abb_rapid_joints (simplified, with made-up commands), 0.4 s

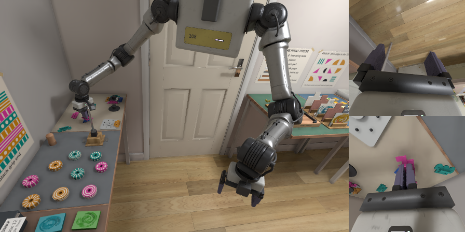R joints -10 45 2 80 46 -75 88, 328 -570 55, 0 0 -100, 99 -13 0, 4. L joints 30 25 -31 81 35 -96 23, 541 267 150, 0 0 -100, 0 100 0, 94. Torso joints 604. Base. Camera 926 162 645, -79 -26 -56, -37 93 8
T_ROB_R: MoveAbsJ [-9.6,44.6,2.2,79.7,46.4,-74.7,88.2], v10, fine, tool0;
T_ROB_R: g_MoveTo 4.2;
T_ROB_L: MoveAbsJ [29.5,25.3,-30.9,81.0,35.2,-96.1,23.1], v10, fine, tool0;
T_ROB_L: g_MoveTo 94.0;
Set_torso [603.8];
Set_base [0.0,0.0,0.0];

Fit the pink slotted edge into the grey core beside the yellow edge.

T_ROB_R: MoveAbsJ [-25.3,47.0,-0.2,97.5,45.0,-69.9,75.4], v300, fine, tool0;
T_ROB_R: g_MoveTo 0.2;
T_ROB_L: MoveAbsJ [29.6,25.3,-30.9,80.9,35.1,-96.1,23.1], v10, fine, tool0;
